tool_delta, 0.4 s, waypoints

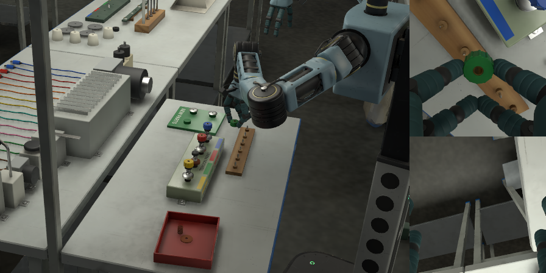R 303 696 2149, 0 100 0, -48 0 -88, 112, tips 19 -66 131, 19 66 131, -19 66 131, -19 -66 131. L 157 863 1730, 0 100 0, -65 0 76, 22, tips 19 19 131, 19 -19 131, -19 -6 127, -19 6 127. Base. Camera 981, 3 47 88, 100 -6 0

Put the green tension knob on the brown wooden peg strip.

R500500500500500500500 L455497515500500597485t500487496i497522491m500507497r500493497 B500500500
